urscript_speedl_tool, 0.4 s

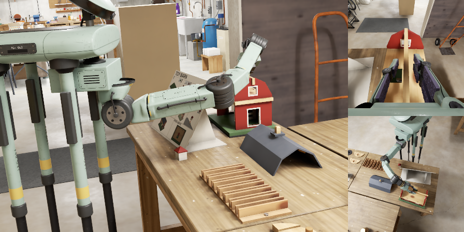R 284 364 2020, -15 60 79, 98 -3 21, 36. Base. Camera 614, -2 26 97, 100 7 0

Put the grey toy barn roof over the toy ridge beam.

speedl(in_tool([0.039, 0.006, -0.079, 0.02, -0.02, 0.03]), a=5)
rq_move(178)
set_base([0.000, 0.000, 0.000])
